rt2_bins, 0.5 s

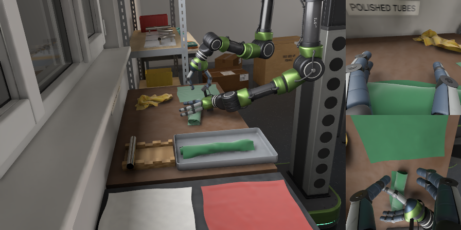R 478 -59 887, 0 0 -100, -100 3 0, 56, tips 0 -37 145, 12 36 146, -12 36 147. L 573 75 832, 96 -18 -20, -20 -97 -9, 126, tips 0 75 146, 12 -74 146, -12 -74 146. Base. Camera 677 1422 1370, -3 -92 -39, -100 6 -7

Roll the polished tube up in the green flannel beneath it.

0 128 128 128 128 128 128 142 128 128 128 128 128 128 128 128 128 143 126 124 128 129 130 0 128 128 128 128 128 128 128 128 128 128 128 128
